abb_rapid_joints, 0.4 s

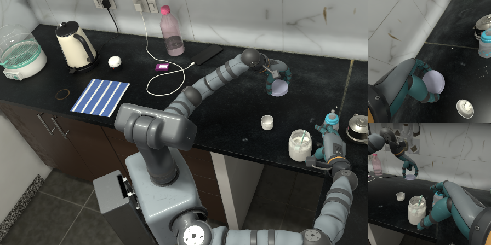R joints 95 33 -111 76 1 28 123, 537 29 1002, -12 68 -72, 69 58 43, 96, tips 15 -12 123, 21 106 124, 4 106 125, -13 107 122, -28 101 104. L joints 66 45 -36 80 45 -88 27, 577 321 1005, 0 0 -100, -97 -22 0, 67, tips 15 -4 124, 24 -85 126, 6 -86 125, -10 -43 56, -22 -42 51. Torso joints 707. Camera 52 -622 2060, 10 67 -74, 92 -35 -19
T_ROB_R: MoveAbsJ [95.2,33.3,-111.2,76.1,1.4,28.3,123.1], vmax, fine, tool0;
T_ROB_R: g_MoveTo 96.0;
T_ROB_R: Set_thumb [14.8,-12.1,123.0];
T_ROB_R: Set_index [21.1,105.9,124.1];
T_ROB_R: Set_middle [4.2,106.2,125.5];
T_ROB_R: Set_ring [-12.6,106.9,121.8];
T_ROB_R: Set_little [-27.5,100.8,104.2];
T_ROB_L: MoveAbsJ [66.0,45.2,-36.2,79.7,44.9,-87.5,27.3], vmax, fine, tool0;
T_ROB_L: g_MoveTo 66.6;
T_ROB_L: Set_thumb [15.1,-4.0,124.4];
T_ROB_L: Set_index [23.7,-85.4,125.8];
T_ROB_L: Set_middle [6.0,-85.8,125.3];
T_ROB_L: Set_ring [-10.0,-43.2,55.8];
T_ROB_L: Set_little [-21.8,-41.5,51.0];
Set_torso [706.5];

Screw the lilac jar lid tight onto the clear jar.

T_ROB_R: MoveAbsJ [86.8,40.0,-106.2,86.6,12.9,12.3,130.8], vmax, fine, tool0;
T_ROB_R: Set_thumb [14.8,-12.1,123.1];
T_ROB_R: Set_index [20.6,105.3,123.8];
T_ROB_R: Set_middle [3.6,106.1,125.0];
T_ROB_R: Set_ring [-12.9,106.7,121.1];
T_ROB_R: Set_little [-28.4,104.0,102.1];
T_ROB_L: MoveAbsJ [71.8,33.7,-41.7,85.5,30.7,-108.0,55.6], vmax, fine, tool0;
T_ROB_L: g_MoveTo 51.9;
T_ROB_L: Set_thumb [16.0,-21.9,123.6];
T_ROB_L: Set_index [22.7,-77.0,125.6];
T_ROB_L: Set_middle [6.1,-76.2,124.1];
T_ROB_L: Set_ring [-10.2,-43.5,55.6];
T_ROB_L: Set_little [-21.4,-41.5,51.1];
